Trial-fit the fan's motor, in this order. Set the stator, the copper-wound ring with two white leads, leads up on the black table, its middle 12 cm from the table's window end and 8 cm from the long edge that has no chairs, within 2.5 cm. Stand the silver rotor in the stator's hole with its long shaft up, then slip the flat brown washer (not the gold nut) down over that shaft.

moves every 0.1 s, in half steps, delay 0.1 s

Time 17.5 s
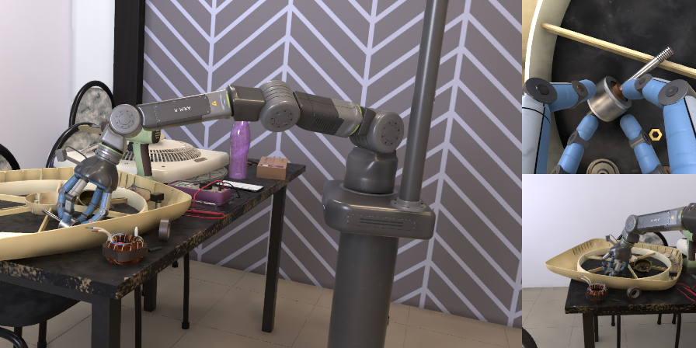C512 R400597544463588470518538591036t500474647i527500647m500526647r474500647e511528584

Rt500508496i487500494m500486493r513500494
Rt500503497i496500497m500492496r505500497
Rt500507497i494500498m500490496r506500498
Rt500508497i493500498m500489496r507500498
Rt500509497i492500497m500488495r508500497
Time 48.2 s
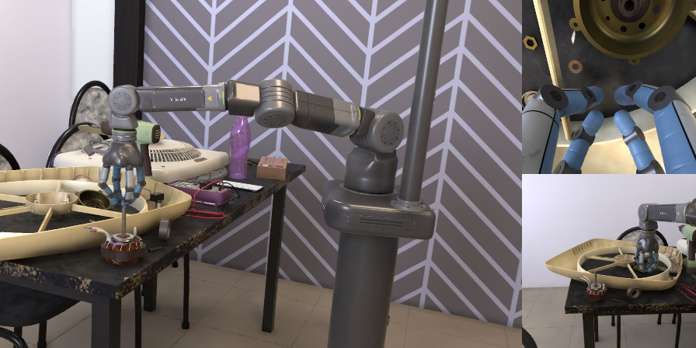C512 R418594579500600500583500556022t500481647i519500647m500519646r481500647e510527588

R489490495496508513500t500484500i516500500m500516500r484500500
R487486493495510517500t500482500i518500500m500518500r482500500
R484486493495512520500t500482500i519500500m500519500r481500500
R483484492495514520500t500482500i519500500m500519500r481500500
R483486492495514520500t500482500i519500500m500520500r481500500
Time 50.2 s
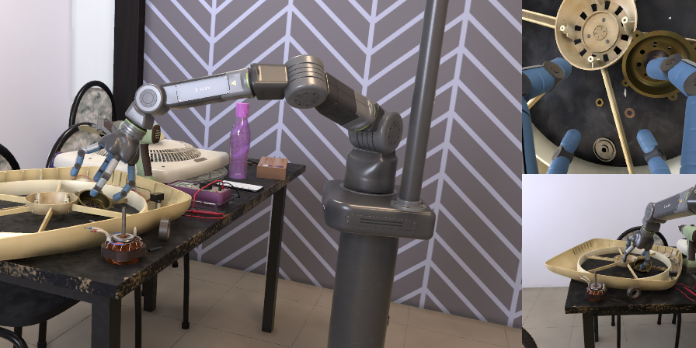C512 R404583572447585494582553522099t500442647i558500647m500557647r442500647e526511570

R484524488
R488530489499502504500
R491532492
R491532492
R491532492
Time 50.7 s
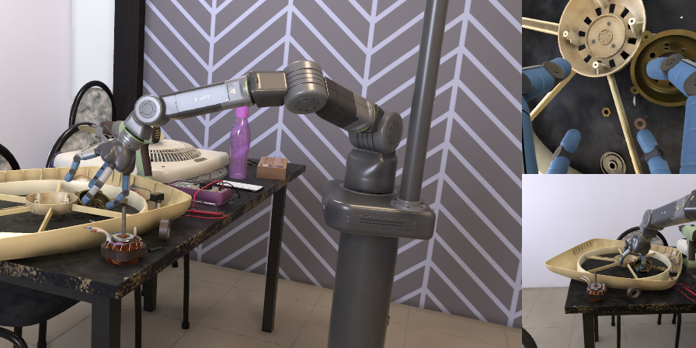C512 R401587570443582494580557518099t500442647i558500647m500557647r442500647e526514569

R491534492
R494530492
R493526493
R494520494
R496514496
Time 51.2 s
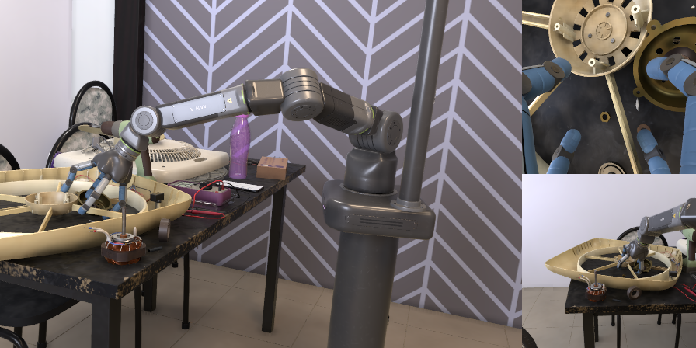C512 R399594568443582494580557518099t500442647i558500647m500557647r442500647e524519569

R499512499
R500510500
R500508500
hold
R504504504
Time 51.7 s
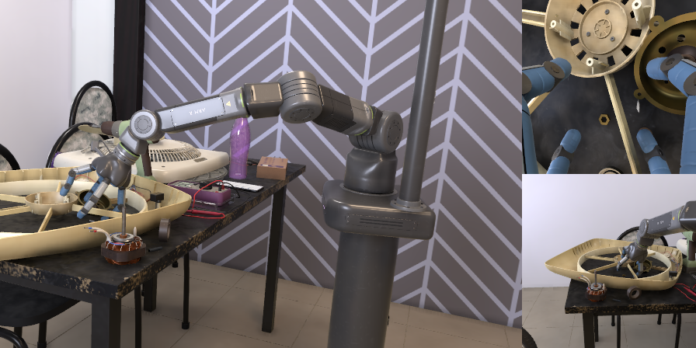C512 R399596568443582494580557518099t500442647i558500647m500557647r442500647e523520569

R510502510
R516502515m500502500
R517502517m500503500
R517500520
R519500521m500504501
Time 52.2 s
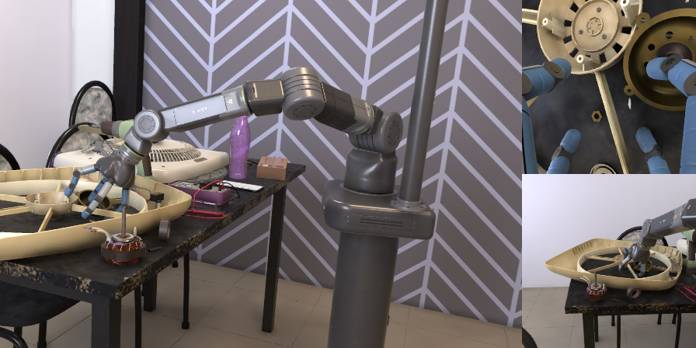C512 R401596569443582494580557518097t500442647i558500647m500556646r442500647e524518569

R520502519
R520502519m501505501
R520504519m501505500
R520502519
R519502518m500506500
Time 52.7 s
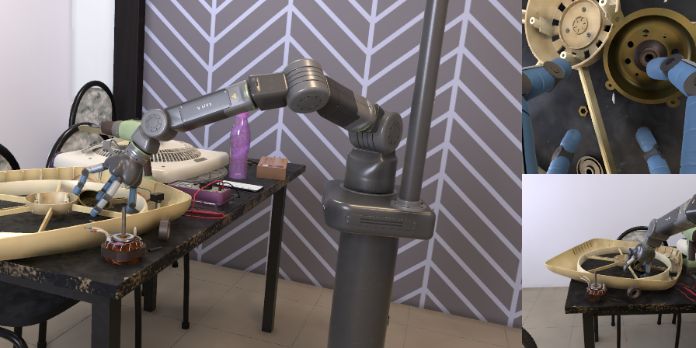C512 R405596574443582494580557518098t500442647i558500647m500556647r442500647e526514569

R514502517
R510504513m500507500
hold
hold
R500504500m500507499
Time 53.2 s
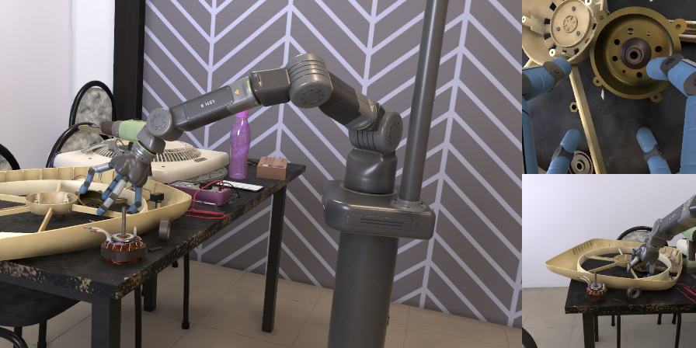C512 R407596576443582494580557518099t500442647i558500647m500557647r442500647e528510569

hold
hold
Rm500507500
hold
R500496500
R500484500t500501500i499500500m500502501r502500500
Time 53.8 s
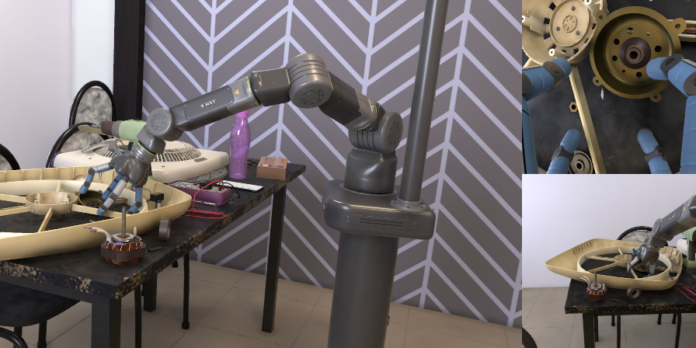C512 R408596577443582494580557518100t500442647i558500647m500558646r442500647e528510569

R499472499t500507500i493500500m500493501r507500500
R497460500501500499500t500511500i488500500m500488500r512500500
R501462501503496494500t500511500i488500500m500488500r512500500
R507468501505490486500t500512500i488500500m500488500r512500500
R511480503507486479500t500512500i488500500m500488500r512500500
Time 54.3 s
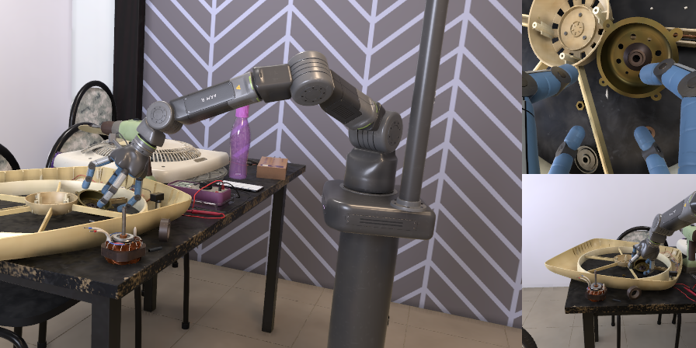C512 R408591577444583495581556519083t500452647i548500647m500550647r452500647e529509569

R513486504507484476500t500513500i488500500m500488500r512500500
R514490505508484474500t500513500i487500500m500487500r512500500
R514492505508484474500t500513500i487500500m500487500r512500500
R513494504508484474500t500513500i487500500m500487500r513500500
R513494504508484474500t500506500i488500500m500487500r512500500
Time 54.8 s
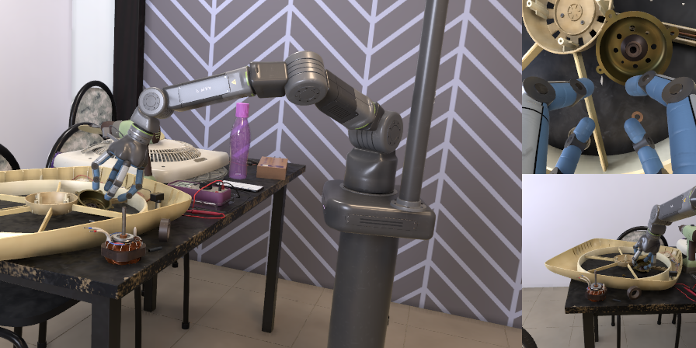C512 R411588577458591494586542530046t500471647i531500647m500533647r469500647e526509572

R513496504508484474500t500506500i494500500m500494500r506500500
R513496504508484474500t500503499i495500499m500494499r505500499
R513498504508484474500t500506498i494500497m500494497r506500497
R514498503507484473500t500501500i498500500m500498500r502500500
R514500503507484473500t500502499i497500499m500497499r503500499
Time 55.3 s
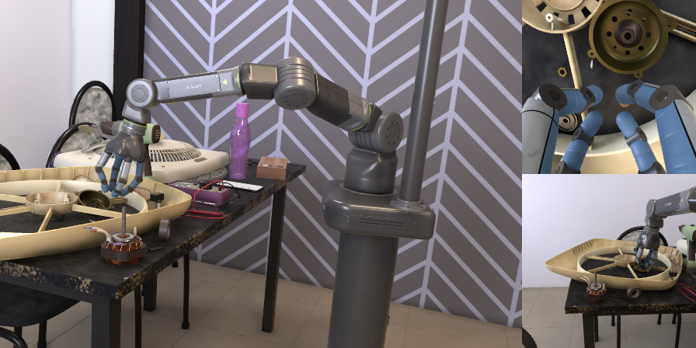C512 R414587578476597495588524542024t500481646i519500646m500521646r480500646e520513577

R514502503505484474500t500506498i492500497m500492497r508500497
R514508503507484476500t500499500i501500500m500499500r499500500
R513510504507486476500i503500501
R511518503505488480500m500504502r495500502
R507526504504492487500
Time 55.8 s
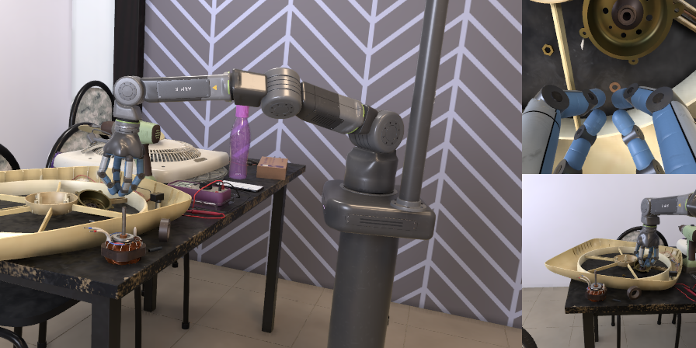C512 R417588578492600498585508552016t500484645i515500645m500516645r485500645e512521585

R504530501
R503530500
R501522499
hold
hold
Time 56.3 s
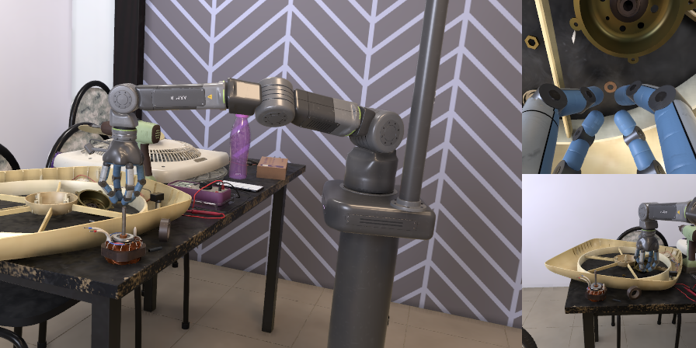C512 R418593579500600500583500555022t500481646i519500646m500519646r481500646e510526588

hold
R500502500501496499500
R500504500501490499500
R501508501500480500500
R503510503500472500500
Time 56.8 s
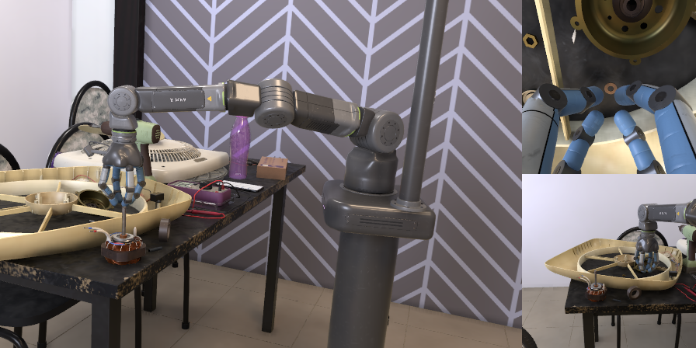C512 R418594579500600501581500558022t500481646i519500646m500519646r481500646e509527588

R506512503500466500500
R504516501500466500500
R504526501500474500500
R501534501500484500500
R501538501500492500500
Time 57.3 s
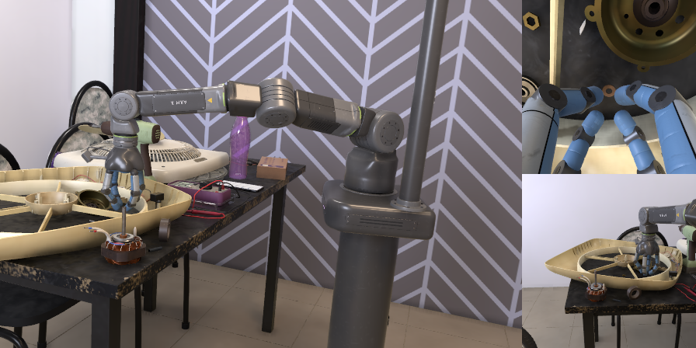C512 R419598579500600500568500574022t500481646i519500646m500519646r481500646e510526587

R500536500
R500530500
R500522500
hold
R500506500
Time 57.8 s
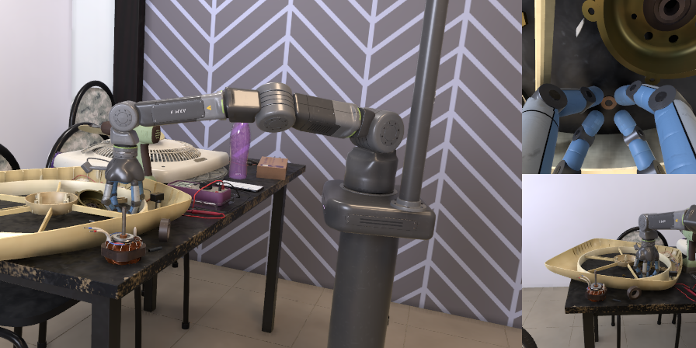C512 R419604579500600500566500575022t500481646i519500646m500519646r481500646e510529586

hold
Rt500502500i498500500m500498500r502500500
Rt500504500i496500500m500496500r504500500
hold
Rt500504500i496500500m500496500r504500500
Rt500504500i496500500m500496500r504500500
Rt500504500i496500500m500496500r504500500
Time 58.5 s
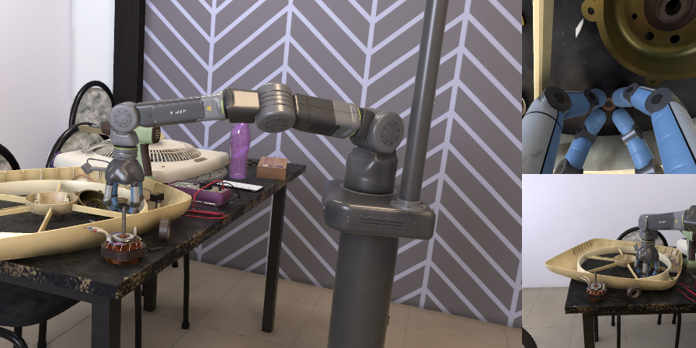C512 R419604579500600500566500575015t500485646i516500646m500516646r484500646e510529586

Rt500504500i496500500m500496500r504500500
Rt500504500i495500500m500496500r504500500
Rt500504500i495500500m500496500r504500500
Rt500504500i495500500m500495500r505500500
Rt500505500i494500500m500495500r505500500
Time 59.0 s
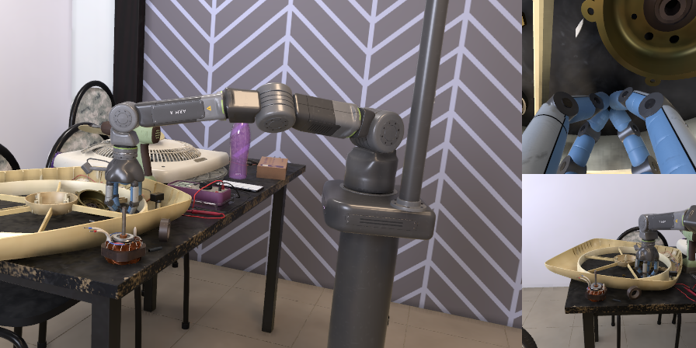C512 R419604579500600500566500575005t500490647i511500647m500511647r489500647e510529586

Rm500494499r506500499
Rt500506497i492500496m500492496r508500496
Rt500511494i485500492m500485492r515500492
Rt500515492i480500488m500480488r520500488
Rt500514492
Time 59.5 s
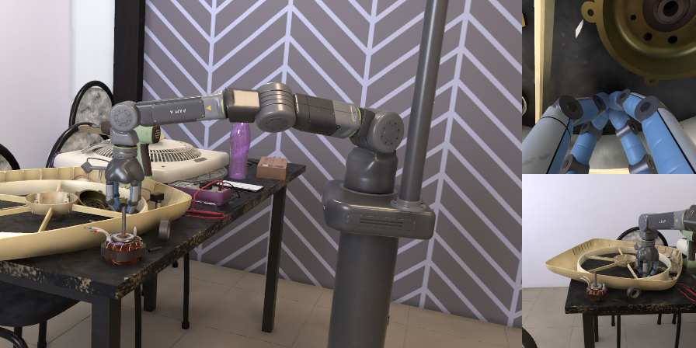C512 R419604579500600500566500575000t500493647i509500648m500509648r491500648e510529586

Rt500510494i483500491m500484491r516500491
Rt500508496i487500493m500488494r513500494
Rt500512493i481500489m500482489r518500489
Ri480500488m500480488r520500488
Rt500513492
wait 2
R501500499
R501494499
R501486499
R500476500
R499464501
R500454500
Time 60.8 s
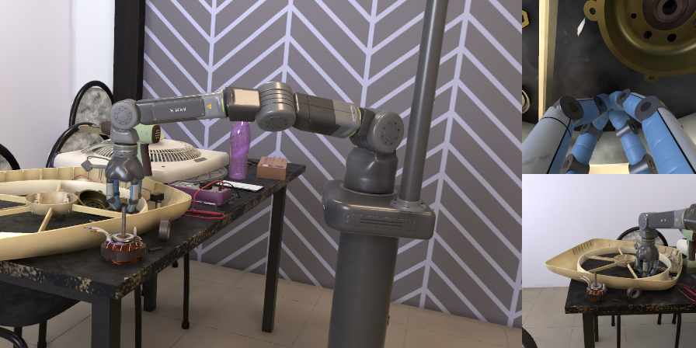C512 R419602579500600500566500575000t500494647i509500648m500509648r491500648e510528586

R500444500t500512493
R500442500r519499489
R500450500
R500464503
R500478500
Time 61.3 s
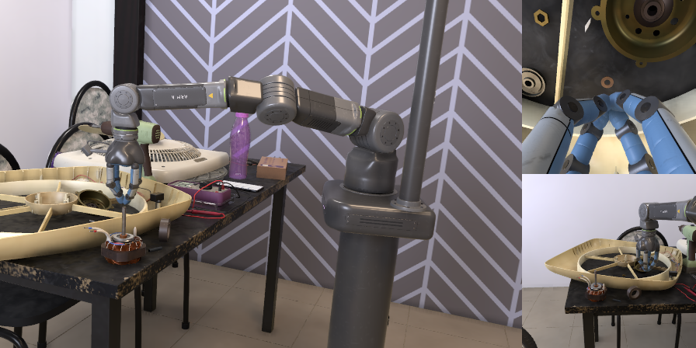C512 R419592579500600500566500575000t500494647i508501648m500508647r492501648e511524587

hold
Rt500506497i489499495m500490495r510499495
Rt500504497i492500496m499493496r507500496
Rt500504497i492500496
R500500500t500505497
R500504500500502500500t500503498i494501497m500495497r506500497
R499512499499504499500t500497499i501501498m500501498r499500498
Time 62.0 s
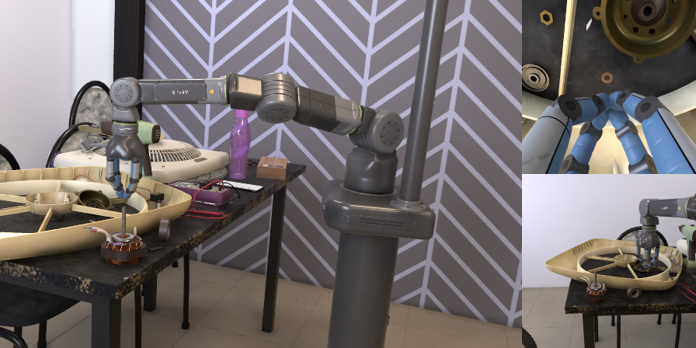C512 R419589579500600500566500575000t500492647i509500648m500509648r491500648e511523588

R497522497499508499500t500490500i509501499m500509499r492500499
R496534496500514500500t500488499i511501499m500511499r490500499
R496540496500514500500t500491500i509500500m500509500
R497548497
R497550500500506500500
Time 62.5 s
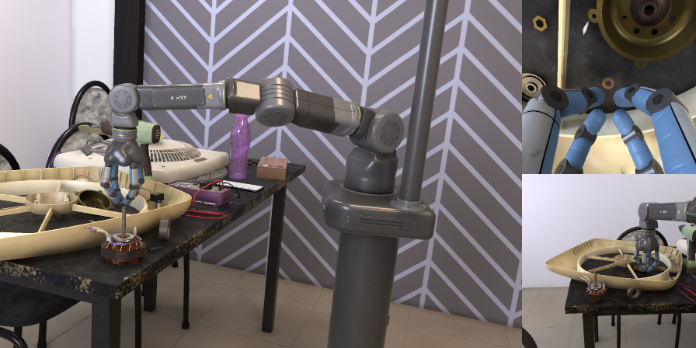C512 R419594579500600500571500571021t500481646i518501647m500518646r482500646e510526588

R500548500
R500542500t500501500i499499499m500499500r501500500
R500530500r501500500
R500520500
R500514500
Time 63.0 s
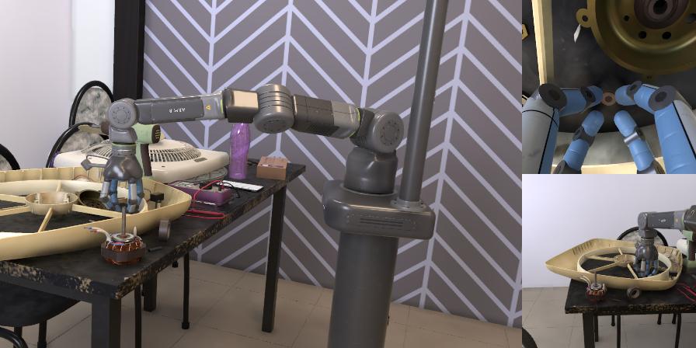C512 R419603579500600500572500569022t500481646i519500646m500519646r481500647e509530588

R500510500
hold
hold
R500506500t500502500i498500500m500498500r502499500
Rt500504500i496500500m500495500r505499500
Rt500504500
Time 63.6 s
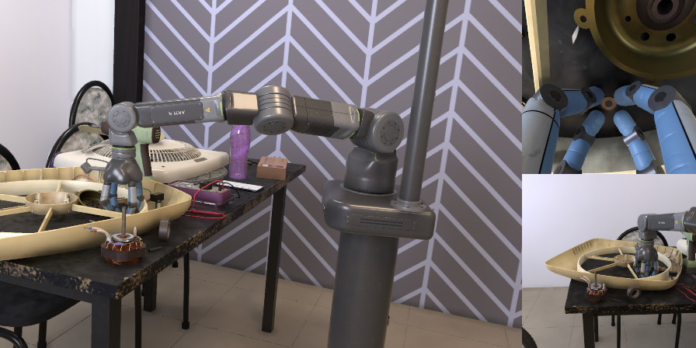C512 R418604579500600500572500569020t500482646i518500646m500518646r482500646e509531588

Rt500504500i496500500m500495500r505500500
Rt500504500i496500500m500495500r505500500
Rt500504500i496500500
Rt500504500i496500500m500496500r505500500
Rt500504500i496500500m500495500r505500500
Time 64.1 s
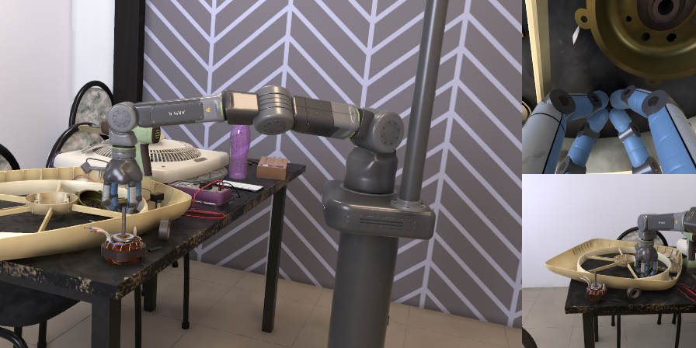C512 R418604579500600500572500569007t500488646i512500646m500511646r489500646e509531588

Rt500504500i496500500
Rt500505500i495500500m500495500r505500500
Rt500506500i494500500m500494500r506500500
Rt500503499i497500499m500497499r503500499
Rt500508495i489500494m500489494r511500494
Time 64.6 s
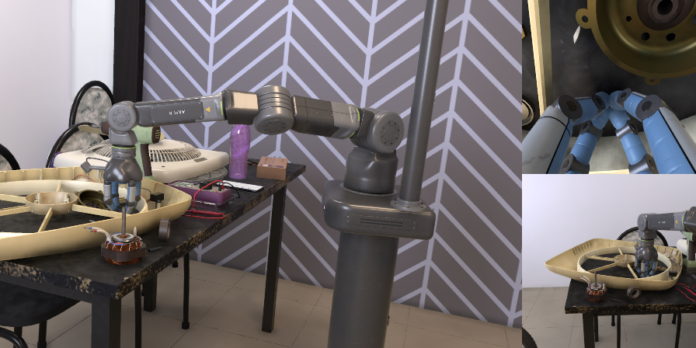C512 R418603579500600500572500569002t500491648i510500648m500509649r491500649e509531588

Rt500513493i483500490m500482490r518500490
Rt500515492i480500488m500479488r521500488
Ri480500489
R500508503
R500504503
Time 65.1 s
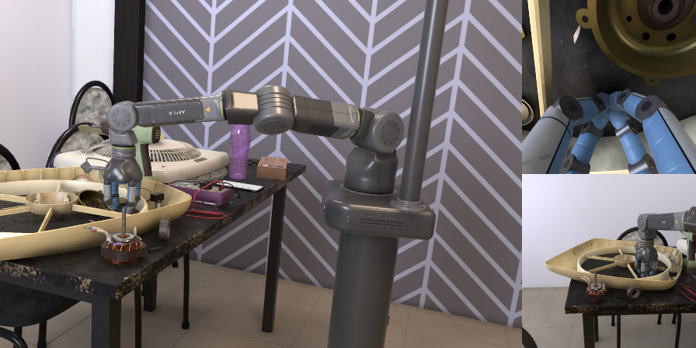C512 R418604579500600500572500569000t500492648i509500648m500508648r492500648e509531588

R500500503
R500494503
R500486500
R500476500
R500466500
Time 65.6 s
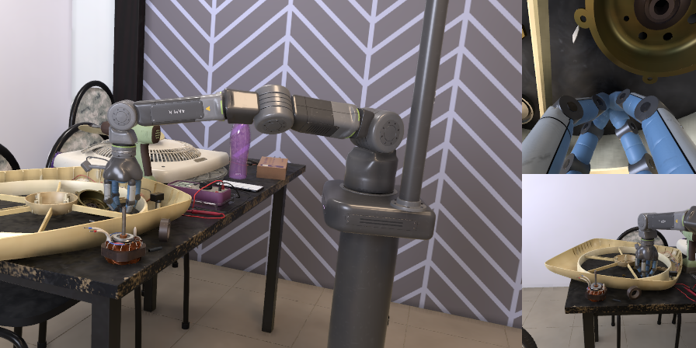C512 R418603579500600500572500569000t500492648i509500648m500508648r492501648e509530588

R500456500
R500452500
R500456500
R500468500
hold
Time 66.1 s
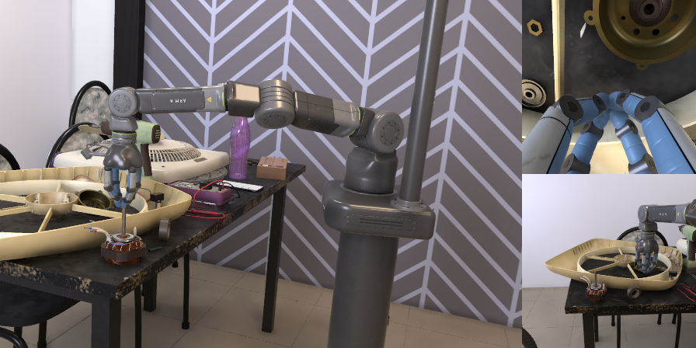C512 R419594579500600500572500569000t500492648i509500648m500508648r492501648e509527588

hold
hold
hold
R501492496499498501500
R504482490497496506500
R508462480496492513500
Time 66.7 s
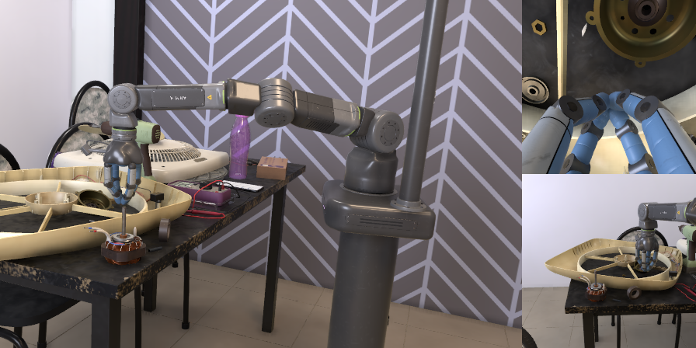C512 R418593579500600500572500569000t500492648i509500648m500508648r492501648e509526588

R515446470495486520500
R521424459493480527500
R527412446492476531500
R533414432491474536500
R538424420491474538500
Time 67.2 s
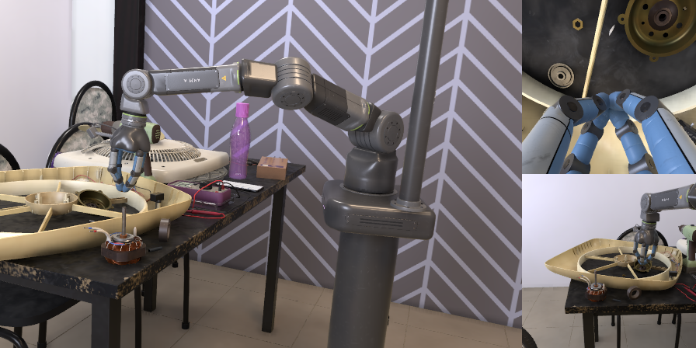C512 R421581572486599495564513576000t500492648i509500648m500508648r492501648e521511577

R544442406491474538500
R549456394491474538500
R552472383491472538500
R554480377491472538500
R556486373491472538500
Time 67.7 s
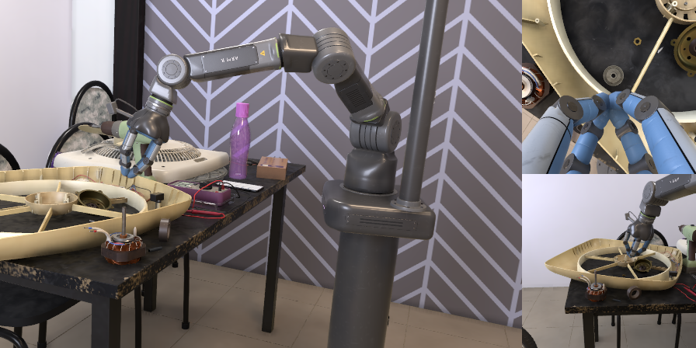C512 R429569552462591483542533584000t500492648i509500648m500508648r492501648e542494568

R556486373489474537500
R553490379489474537500
R549494389489476534500
R538510412492480528500
R527526437495486520500e507492504
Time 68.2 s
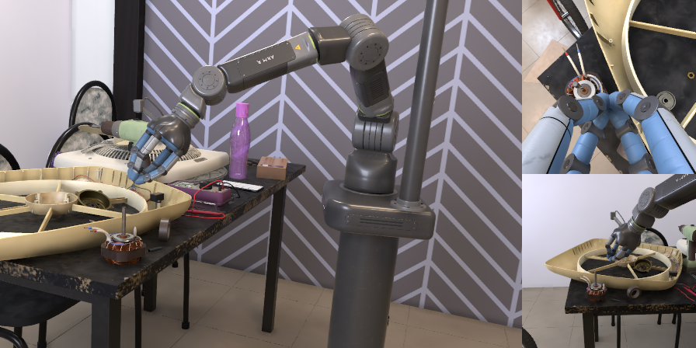C512 R438566529446578470518546587000t500492648i509500648m500508648r492501648e557485567

R515536464
R508538483
hold
R500514500
hold
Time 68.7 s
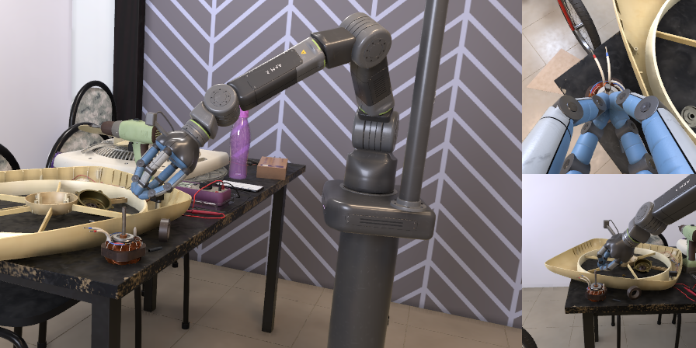C512 R442572518440571463506550587000t500492648i509500648m500508648r492501648e557485568

hold
hold
R494504494
R488506489
R483510486
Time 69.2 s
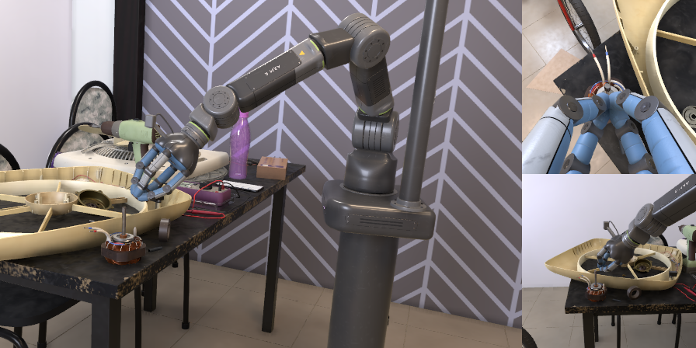C512 R442572518440571463506550586000t500492648i509500648m500508648r492501648e556485568

R483510486
R483512486
R486512489
R490512493
R494512497499500501500
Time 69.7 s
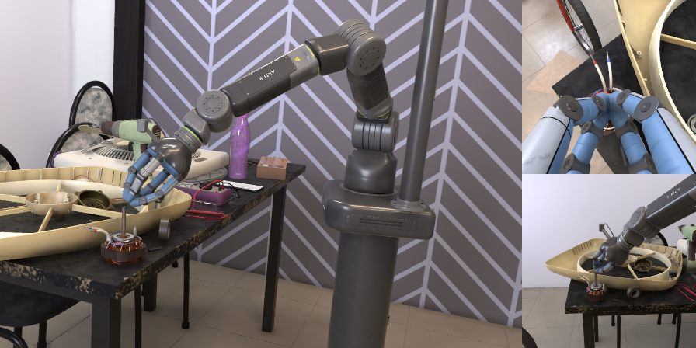C512 R439575515440571463506550587000t500492648i509500648m500508648r492501648e554489565

R499510499
R499510499
hold
R496504499
hold
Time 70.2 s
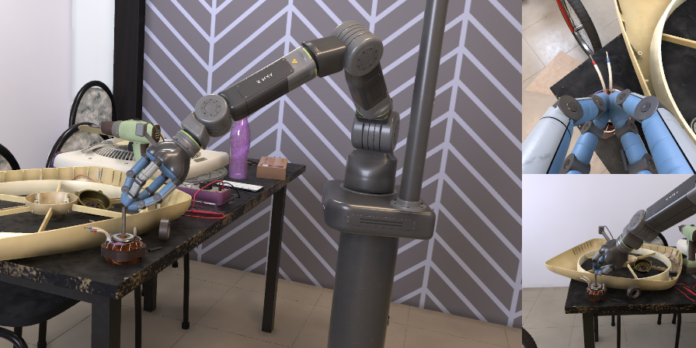C512 R438576515440571462505550586000t500492648i509500648m500508648r492501648e553490565

R496500496501500499500
R496498496504500496500
R496498496506500491500
R496498499508500486500
R497496497512500481500
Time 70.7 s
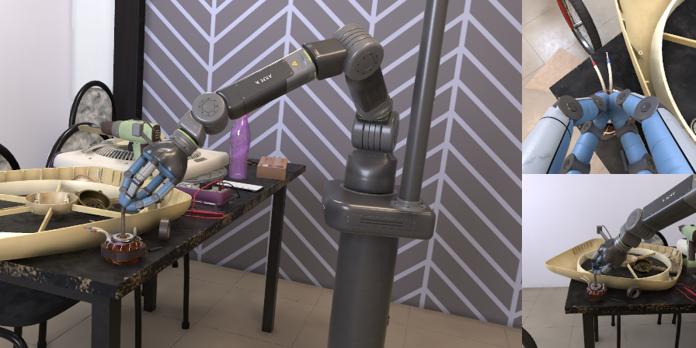C512 R437576514441572464506549587000t500492648i509500648m500508648r492501648e553492563

R497496497514500477500
R497496497514500477500
R494498497512500479500
R494498497514500480500
R496498499512500481500
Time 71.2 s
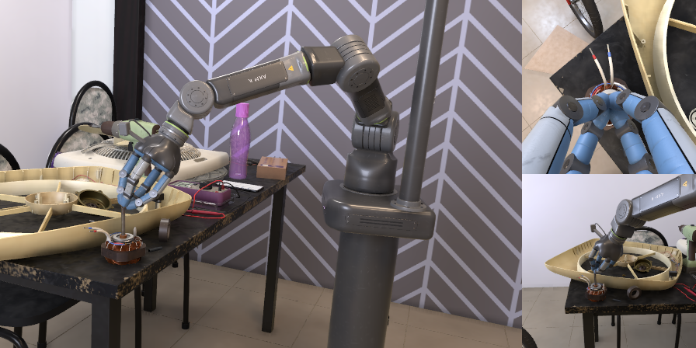C512 R437576514454584471513539591000t500492648i509500648m501508648r492501648e551498559

R496498499511500483500
R497498497511500483500
R496500499510500484500
R497498497510500484500
R496500499508500486500
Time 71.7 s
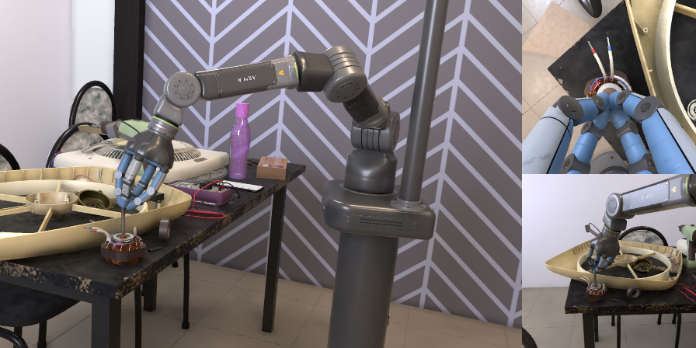C512 R436576514464591478517530594000t500492648i509500648m501508648r492501648e545505558

R497500497508500486500
R496500499507500487500
R496500499507500487500
R499500499507500490500
R499500499507500490500
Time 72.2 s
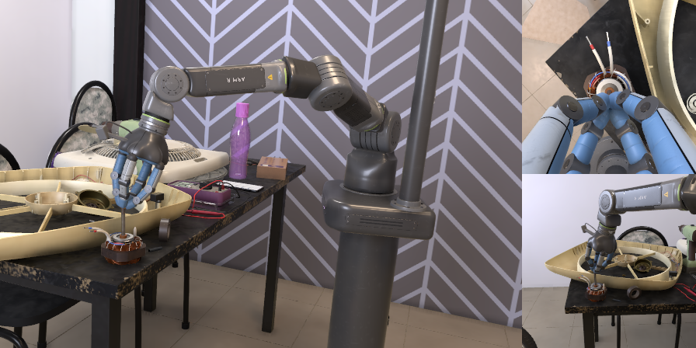C512 R436576514473595483520523595000t500492648i509500648m501508648r492501648e537511560

R499500499507500490500
R497500500506500491500
R499500499506500491500
R499500499504500493500
R497500500504500493500
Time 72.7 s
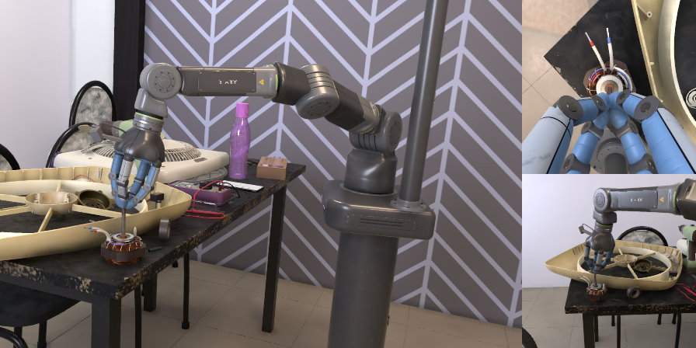C512 R436576514479597488521517596000t500492648i509500648m501508648r492501648e531516563

R499500499503498494500
R500502500503500494500
hold
R503502500
R503500503500500497500
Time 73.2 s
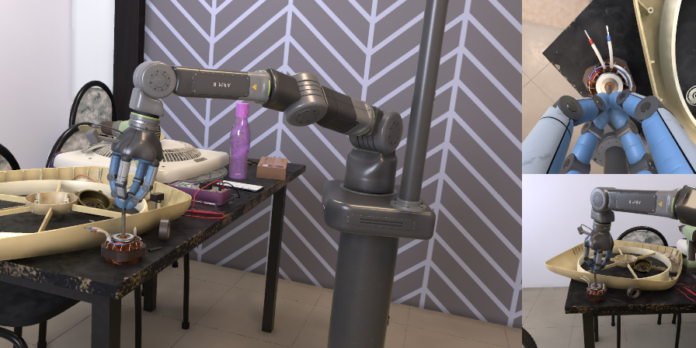C512 R436576514483598490522514597000t500492648i509500648m501508648r492501648e525521566

R503500503
R504500504501500499500
R506500503503500497500
R506500503
R504500504
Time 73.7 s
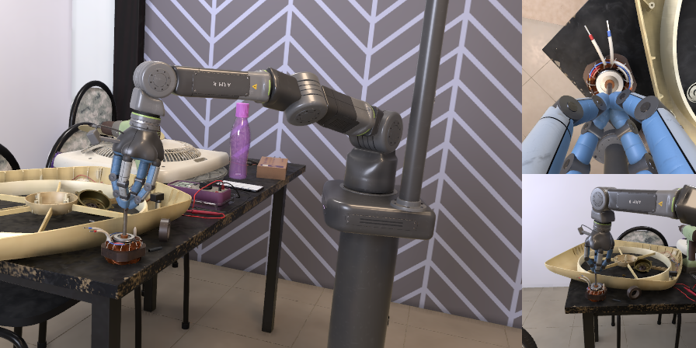C512 R437576514484598490522513597000t500492648i509500648m501508648r492501648e525521566

hold
hold
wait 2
Rt500512493i483500490m499483490r517499490
Rt500502496i494500494m499494494r505499494
Rt500491499i508500498m499508498r492499498
